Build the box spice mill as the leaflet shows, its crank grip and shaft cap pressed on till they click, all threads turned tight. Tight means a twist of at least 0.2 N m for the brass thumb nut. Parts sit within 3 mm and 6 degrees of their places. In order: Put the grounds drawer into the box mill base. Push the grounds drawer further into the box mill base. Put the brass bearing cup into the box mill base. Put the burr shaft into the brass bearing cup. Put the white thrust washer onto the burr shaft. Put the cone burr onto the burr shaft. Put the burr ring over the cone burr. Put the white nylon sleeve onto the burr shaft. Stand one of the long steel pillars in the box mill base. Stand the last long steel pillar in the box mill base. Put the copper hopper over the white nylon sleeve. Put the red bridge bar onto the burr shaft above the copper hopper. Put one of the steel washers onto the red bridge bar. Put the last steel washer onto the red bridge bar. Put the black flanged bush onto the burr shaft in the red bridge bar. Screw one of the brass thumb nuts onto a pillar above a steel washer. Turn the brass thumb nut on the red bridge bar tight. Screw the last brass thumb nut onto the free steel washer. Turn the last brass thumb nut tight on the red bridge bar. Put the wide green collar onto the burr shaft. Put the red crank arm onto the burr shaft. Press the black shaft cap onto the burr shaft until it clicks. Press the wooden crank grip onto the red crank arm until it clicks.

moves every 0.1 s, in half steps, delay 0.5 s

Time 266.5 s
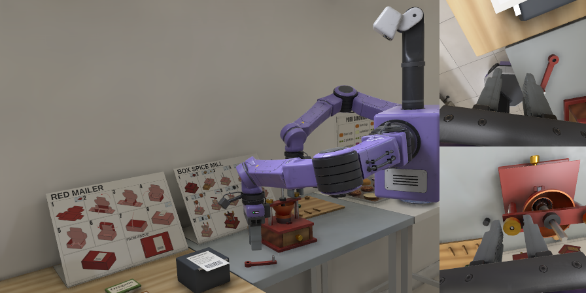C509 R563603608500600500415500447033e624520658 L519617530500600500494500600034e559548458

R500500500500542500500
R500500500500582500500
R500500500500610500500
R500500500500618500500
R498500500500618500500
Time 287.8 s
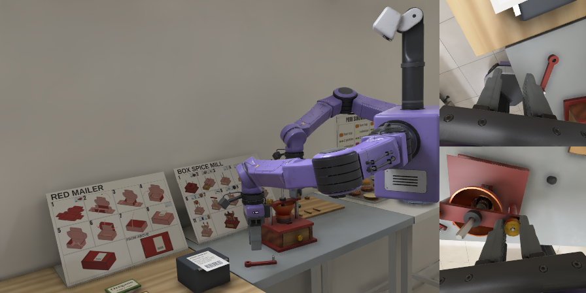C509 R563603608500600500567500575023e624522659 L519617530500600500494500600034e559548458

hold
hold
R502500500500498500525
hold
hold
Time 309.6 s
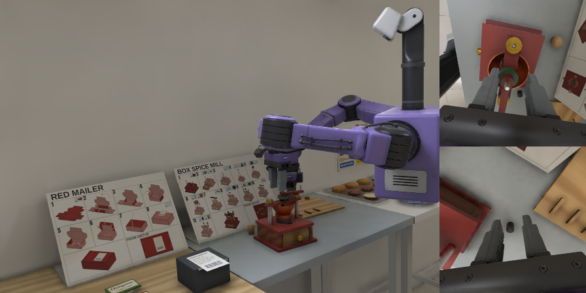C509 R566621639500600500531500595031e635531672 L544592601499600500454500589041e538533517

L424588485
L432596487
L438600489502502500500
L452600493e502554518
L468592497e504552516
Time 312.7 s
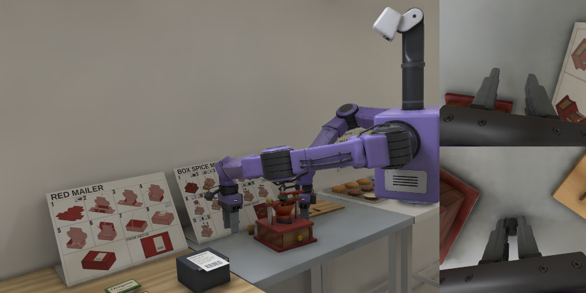C509 R575639633500600500531500595018e633540673 L502626594500600500455500589041e537554519

R444388477500516498500
R425408459500516498500
R415430440500516500500
R423446417500516502500
R438452399500516502500
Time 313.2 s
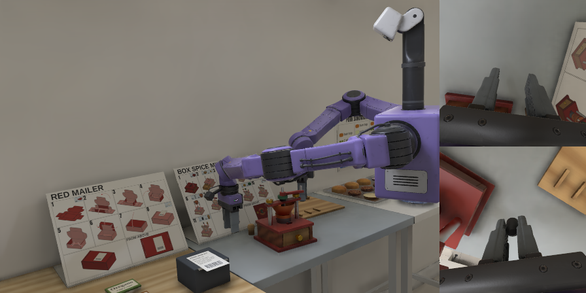C509 R573611632500600500536500593018e639526673 L502626594500600500455500589041e537554519

R460456391500514502500
R476458392500510502500
R488470416500506500500
R495484454500504500500
hold
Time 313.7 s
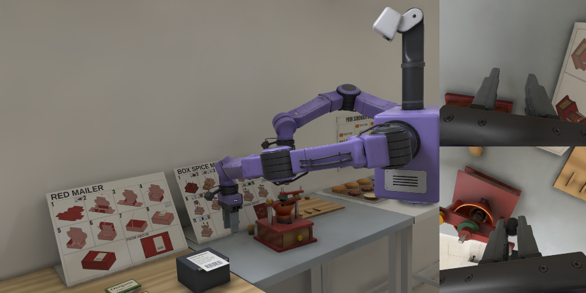C509 R556593619501600500548500588018e628519662 L502626594500600500455500589041e537554519

R500500500
hold
hold
R500502500
R498506502
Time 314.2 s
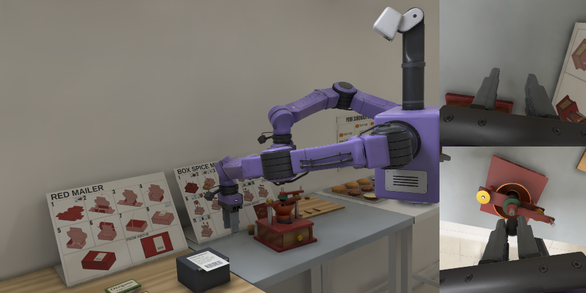C509 R551586600500600501554499584018e619516648 L502626593500600500455500589041e537554519

R496510504
R496510504
R496510504
R496510502
R496512502
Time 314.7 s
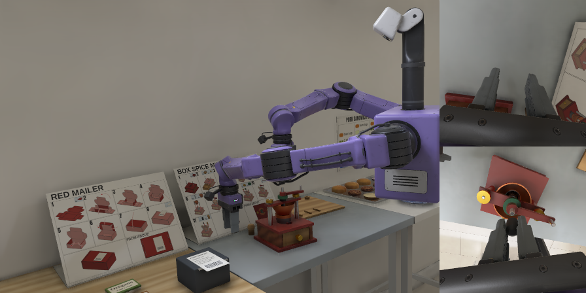C509 R551586600500600500554500584018e619517648 L502626594500600500455500589041e537554519

R498510502
R498510502
R500508500
R500508500
R502508500
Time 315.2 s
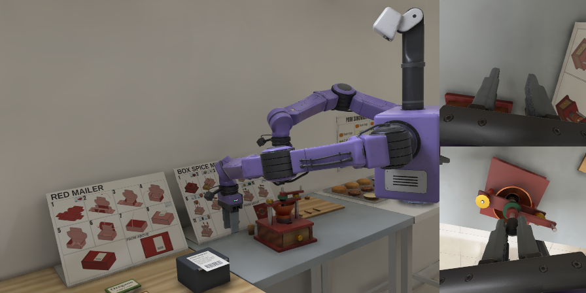C509 R550588601500600500554500584018e618518648 L502626594500600500455500589041e537554519

hold
R500506500
R500506500
R500508500
R500508500
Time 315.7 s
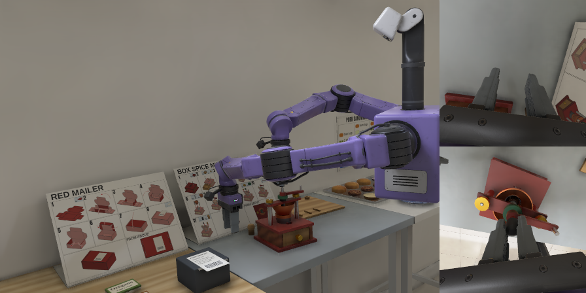C509 R550591602500600500554500584018e618519648 L502626594500600500455500589041e537554519

R500510500
R500510500
R500510500
R500508500
hold
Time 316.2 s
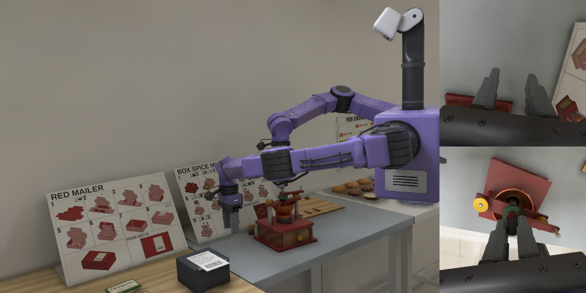C509 R550592602500600500554500584018e617520648 L502626594500600500455500589041e537554519

hold
hold
hold
R500502500
R500506500
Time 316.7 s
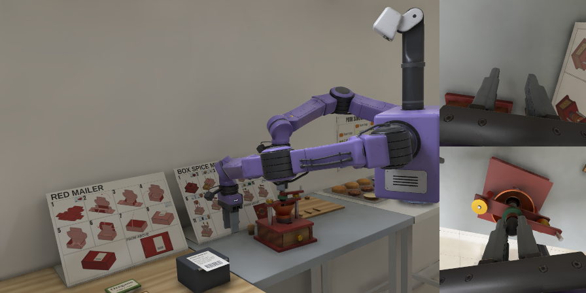C509 R550594601500600500554500584018e617521648 L502626594500600500455500589041e537554519

R500508502
R502508502
R502508500
R500512500
R500512500
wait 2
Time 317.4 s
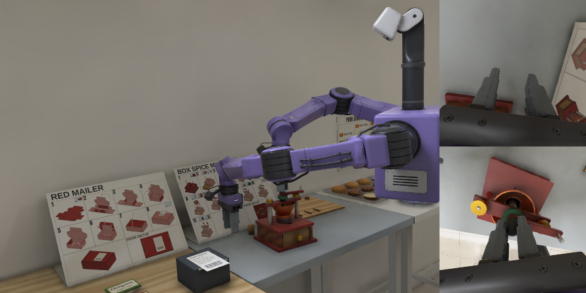C509 R550595602500600500554500584018e617522649 L502626594500600500455500589041e537554519

R498500500
hold
hold
hold
hold
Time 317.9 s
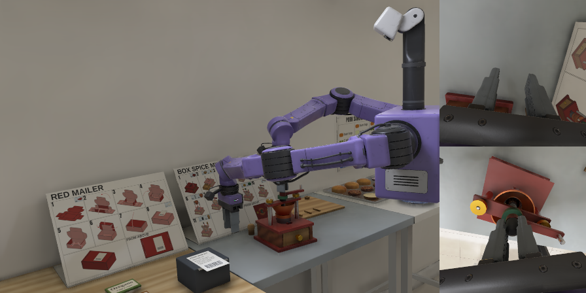C509 R550596601500600500554500584018e617522649 L503626594500600500455500589041e537554519

R500502502500500502510
R500502502500500502509
hold
R500500500500500500500
R500492498
